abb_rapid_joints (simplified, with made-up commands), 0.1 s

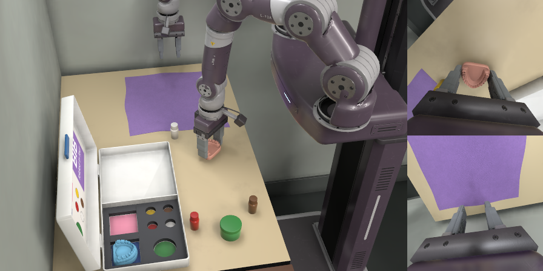R joints 32 42 17 99 0 22 59, 397 -400 111, 1 0 -100, 100 -2 1, 44. L joints -39 43 36 94 0 7 -7, 326 -29 28, 0 0 -100, 72 69 0, 61. Torso joints 760. Base. Camera 530 1082 1088, -12 -73 -67, -99 16 0
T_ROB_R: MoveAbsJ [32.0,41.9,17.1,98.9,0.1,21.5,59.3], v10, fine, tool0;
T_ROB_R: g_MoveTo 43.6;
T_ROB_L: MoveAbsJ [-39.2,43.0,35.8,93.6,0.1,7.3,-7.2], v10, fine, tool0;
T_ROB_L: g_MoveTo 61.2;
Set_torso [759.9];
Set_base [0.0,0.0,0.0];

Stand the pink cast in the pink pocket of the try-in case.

T_ROB_R: MoveAbsJ [32.0,41.8,17.1,99.1,0.1,21.4,59.3], v10, fine, tool0;
T_ROB_L: MoveAbsJ [-38.5,36.8,34.4,97.9,0.0,10.7,-3.9], v300, fine, tool0;
T_ROB_L: g_MoveTo 56.0;
Set_base [-0.1,0.2,0.0];
